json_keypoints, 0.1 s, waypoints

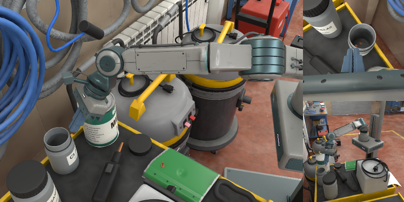R 777 326 1104, 46 37 -81, 63 -78 1, 1. Camera 463 828 1760, 13 -69 -71, -98 -19 0
{"arm": {"points": [721.3, 281.8, 1200.8, 770.4, 334.0, 1103.9, 783.5, 317.7, 1104.0]}}

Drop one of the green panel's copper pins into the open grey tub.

{"arm": {"points": [731.9, 278.7, 1201.0, 780.7, 331.2, 1104.3, 793.4, 315.7, 1104.3]}}
